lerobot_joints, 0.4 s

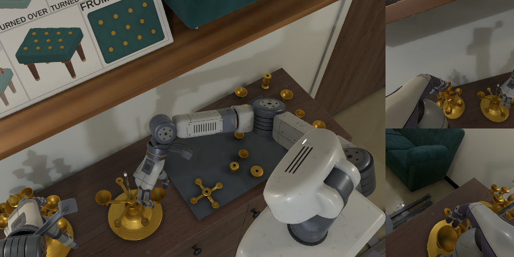R joints 62 15 -70 84 93 -74 -36, 462 70 147, -19 -3 -98, -17 99 0, 60, tips 15 9 124, 24 84 125, 6 84 125, -10 40 63, -21 39 58. L joints 85 84 -34 113 105 -96 41, 400 361 521, 0 -34 -94, -100 0 0, 96, tips 15 12 123, 21 -106 124, 4 -106 125, -13 -107 122, -28 -104 102. Torso joints 749. Base. Camera -28 391 1351, 41 -39 -83, -68 -73 1
{"right_j1.pos": 62.5, "right_j2.pos": 15.4, "right_j3.pos": -70.5, "right_j4.pos": 84.1, "right_j5.pos": 92.9, "right_j6.pos": -74.2, "right_j7.pos": -36.1, "right_grip.pos": 62, "right_thumb_x.pos": 15.1, "right_thumb_y.pos": 9.3, "right_thumb_z.pos": 124.1, "right_index_x.pos": 24.1, "right_index_y.pos": 84.0, "right_index_z.pos": 125.3, "right_middle_x.pos": 5.9, "right_middle_y.pos": 83.7, "right_middle_z.pos": 125.0, "right_ring_x.pos": -9.9, "right_ring_y.pos": 39.9, "right_ring_z.pos": 63.1, "right_little_x.pos": -21.2, "right_little_y.pos": 39.2, "right_little_z.pos": 58.0, "left_j1.pos": 85.0, "left_j2.pos": 84.4, "left_j3.pos": -34.0, "left_j4.pos": 112.7, "left_j5.pos": 105.3, "left_j6.pos": -95.5, "left_j7.pos": 41.3, "left_grip.pos": 100, "left_thumb_x.pos": 15.1, "left_thumb_y.pos": 12.0, "left_thumb_z.pos": 123.1, "left_index_x.pos": 21.1, "left_index_y.pos": -105.7, "left_index_z.pos": 124.2, "left_middle_x.pos": 4.0, "left_middle_y.pos": -106.2, "left_middle_z.pos": 125.3, "left_ring_x.pos": -12.5, "left_ring_y.pos": -106.9, "left_ring_z.pos": 121.5, "left_little_x.pos": -28.1, "left_little_y.pos": -104.4, "left_little_z.pos": 102.2, "t1.pos": 749.4, "forward.pos": 0.0, "left.pos": 0.0, "turn_left.pos": 0.0}

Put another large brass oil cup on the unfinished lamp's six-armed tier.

{"right_j1.pos": 63.9, "right_j2.pos": 18.6, "right_j3.pos": -68.5, "right_j4.pos": 88.2, "right_j5.pos": 94.9, "right_j6.pos": -76.9, "right_j7.pos": -36.5, "right_grip.pos": 62, "right_thumb_x.pos": 14.9, "right_thumb_y.pos": 9.2, "right_thumb_z.pos": 124.1, "right_index_x.pos": 24.1, "right_index_y.pos": 84.3, "right_index_z.pos": 125.2, "right_middle_x.pos": 5.8, "right_middle_y.pos": 84.4, "right_middle_z.pos": 125.0, "right_ring_x.pos": -9.9, "right_ring_y.pos": 39.9, "right_ring_z.pos": 66.3, "right_little_x.pos": -21.2, "right_little_y.pos": 39.2, "right_little_z.pos": 60.0, "left_j1.pos": 85.1, "left_j2.pos": 84.2, "left_j3.pos": -33.9, "left_j4.pos": 112.8, "left_j5.pos": 105.2, "left_j6.pos": -95.7, "left_j7.pos": 41.6, "left_grip.pos": 100, "left_thumb_x.pos": 15.1, "left_thumb_y.pos": 12.0, "left_thumb_z.pos": 123.1, "left_index_x.pos": 21.1, "left_index_y.pos": -105.7, "left_index_z.pos": 124.2, "left_middle_x.pos": 4.0, "left_middle_y.pos": -106.2, "left_middle_z.pos": 125.3, "left_ring_x.pos": -12.5, "left_ring_y.pos": -106.9, "left_ring_z.pos": 121.5, "left_little_x.pos": -28.1, "left_little_y.pos": -104.4, "left_little_z.pos": 102.2, "t1.pos": 749.4, "forward.pos": 0.0, "left.pos": 0.1, "turn_left.pos": 0.0}
